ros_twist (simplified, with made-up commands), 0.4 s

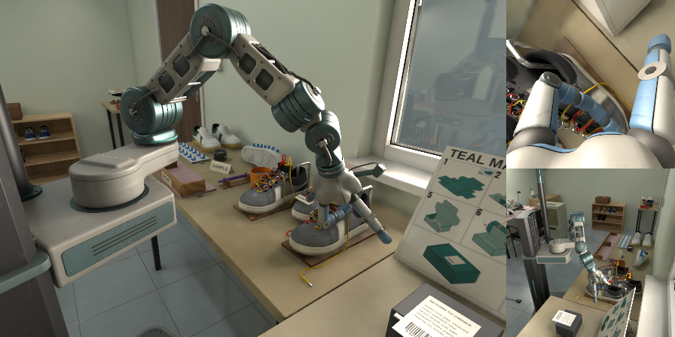R 422 -404 83, 39 -14 -91, -85 32 -42, 0, tips 0 -7 126, 117 0 144, 0 7 127, -117 0 144. Base. Camera -229 -583 456, 77 54 -35, 58 -82 0

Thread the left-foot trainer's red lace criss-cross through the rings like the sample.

twist: {linear: {x: -0.020, y: -0.044, z: 0.011}, angular: {x: 0.00, y: 0.00, z: 0.00}}
gripper: {position: 0.000}
thumb: {thumb_x: 0.000, thumb_y: 0.000, thumb_z: 0.000}
index: {index_x: -0.014, index_y: 0.000, index_z: 0.009}
middle: {middle_x: 0.000, middle_y: -0.001, middle_z: 0.000}
ring: {ring_x: 0.019, ring_y: 0.000, ring_z: 0.012}
cmd_vel: {linear: {x: 0.000, y: 0.000}, angular: {z: 0.000}}
